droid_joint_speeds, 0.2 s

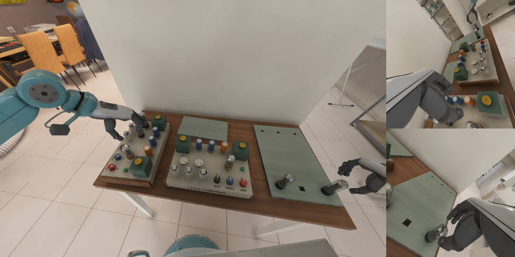R joints 108 134 -112 130 61 -50 25, 259 -535 122, 0 0 -100, 94 -34 0, 43, tips 15 18 124, 22 76 125, 4 76 125. L joints 70 53 -53 113 87 -73 -11, 460 175 215, 1 1 -100, -43 90 0, 45, tips 15 -17 124, 21 -77 125, 4 -77 125. Torso joints 316. Base. Head -6 47. Camera 145 -9 552, 68 -7 -73, -11 -99 0

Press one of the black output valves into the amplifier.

[0.03, -0.03, -0.32, -0.11, -0.20, 0.23, 0.07, 0.61, -0.001, 0.025, 0.000, -0.005, -0.026, 0.000, 0.000, -0.022, 0.000, 0.00, 0.00, 0.00, 0.00, 0.00, 0.00, 0.00, 0.53, 0.000, 0.000, 0.000, 0.000, 0.000, 0.000, 0.000, 0.000, 0.000, 0.000, 0.000, 0.000, 0.00, 0.00, 0.00]
